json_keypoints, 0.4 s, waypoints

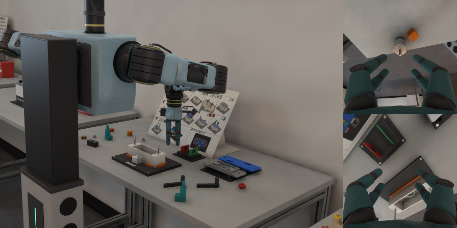R 435 43 912, -1 0 -100, -66 -76 1, 70, tips 19 -43 131, 19 43 131, -19 43 131, -19 -43 131. L 179 503 894, -33 8 -94, -25 -97 0, 52, tips 19 34 131, 19 -34 131, -19 -34 131, -19 34 131. Base. Camera -663 -1141 1422, 66 71 -25, 74 -67 4
{"right": {"points": [436.8, 43.1, 1032.0, 464.9, 76.7, 911.5, 405.7, 8.4, 912.5], "thumb": [18.6, -43.4, 130.6], "index": [18.6, 43.1, 131.2], "middle": [-18.6, 43.0, 131.1], "ring": [-18.6, -43.2, 131.2]}, "left": {"points": [218.8, 492.6, 1006.9, 170.1, 467.9, 894.2, 188.2, 537.2, 894.0], "thumb": [18.6, 34.2, 131.0], "index": [18.6, -33.7, 130.9], "middle": [-18.6, -33.7, 130.9], "ring": [-18.6, 33.9, 130.9]}, "base": [0.0, 0.0, 0.000]}

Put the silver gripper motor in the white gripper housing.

{"right": {"points": [513.6, 10.3, 1014.0, 516.2, 55.0, 893.8, 511.0, -35.3, 894.2], "thumb": [18.6, -44.3, 130.6], "index": [18.6, 43.7, 131.2], "middle": [-18.6, 43.4, 131.1], "ring": [-18.6, -43.4, 131.2]}, "left": {"points": [218.8, 492.5, 1007.1, 170.0, 467.5, 894.4, 188.1, 537.4, 894.2], "thumb": [18.6, 34.4, 131.1], "index": [18.6, -34.8, 131.3], "middle": [-18.6, -34.8, 131.3], "ring": [-18.6, 34.5, 131.2]}, "base": [-0.2, 0.1, 0.000]}
